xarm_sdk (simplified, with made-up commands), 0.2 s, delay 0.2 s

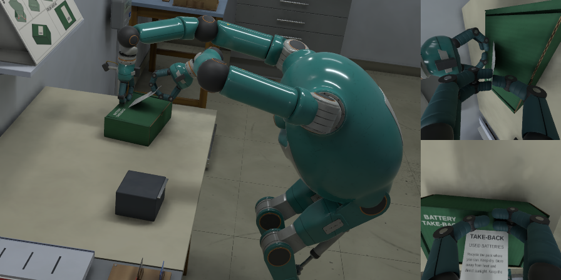R 679 -120 72, 1 0 -100, -16 -99 -1, 4, tips 0 -11 129, 12 10 130, -12 10 130. L 583 -85 137, 78 -9 -61, -59 18 -79, 0, tips 0 8 129, 12 -4 130, -12 -4 130. Base. Camera 555 1821 972, -9 -88 -46, -99 4 11
right.set_servo_cartesian([679.3, -119.9, 72.2, -179.7, -0.6, -9.1])
right.set_gripper_position(24)
right.move_thumb(0.0, -10.8, 128.9)
right.move_index(11.5, 9.6, 130.0)
right.move_middle(-11.5, 10.0, 130.0)
left.set_servo_cartesian([583.2, -85.0, 136.5, -128.0, 4.8, -100.5])
left.set_gripper_position(0)
left.move_thumb(0.0, 8.5, 129.1)
left.move_index(11.5, -3.7, 130.4)
left.move_middle(-11.5, -3.8, 130.0)
base.move(0.0, 0.0, 0.0)

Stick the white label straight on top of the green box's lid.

right.set_servo_cartesian([679.3, -120.1, 67.8, -179.8, -0.5, -9.0])
right.set_gripper_position(34)
right.move_thumb(0.0, -11.7, 130.4)
right.move_index(11.5, 10.0, 131.0)
right.move_middle(-11.5, 10.0, 130.3)
left.set_servo_cartesian([578.0, -82.7, 148.0, -112.8, 3.1, -99.2])
left.move_thumb(0.0, -4.6, 119.0)
left.move_index(11.5, 7.5, 122.0)
left.move_middle(-11.5, 7.8, 122.5)
